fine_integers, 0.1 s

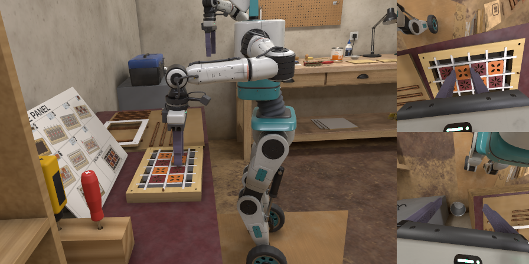R 310 -208 281, 0 0 -100, 0 100 0, 128. L 258 634 48, 6 -4 -100, -20 98 -5, 43. Base. Camera -19 1447 450, 23 -91 -35, -97 -23 -5
30996,-20809,28102,-4,-31415,0,12800,25831,63387,4848,-3069,30662,-704,4344,0,0,0

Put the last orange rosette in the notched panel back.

30972,-20799,28117,-4,-31416,-2,12800,25974,63280,4385,-3122,31168,-141,3355,-2,1,2
